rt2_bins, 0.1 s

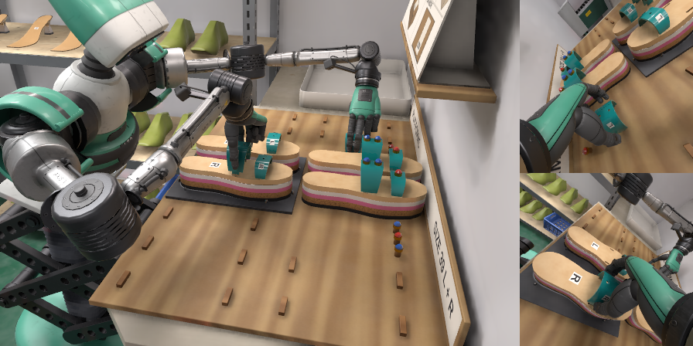R 438 1 108, 0 0 -100, 3 100 0, 56, tips 15 11 125, 24 82 125, 6 82 125, -10 43 56, -22 42 51. L 684 237 59, -1 1 -100, 0 100 1, 76, tips 15 -1 124, 24 -92 126, 6 -93 125, -10 -40 66, -22 -39 59. Base. Camera 666 -846 581, -18 84 -51, 98 21 0

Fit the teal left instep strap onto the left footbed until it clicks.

0 128 128 128 128 128 128 145 128 128 128 128 128 128 128 128 128 128 128 128 128 128 128 128 129 124 128 128 128 52 128 128 128 128 128 128 128 128 128 128 128 128 128 128 128 128 128 128
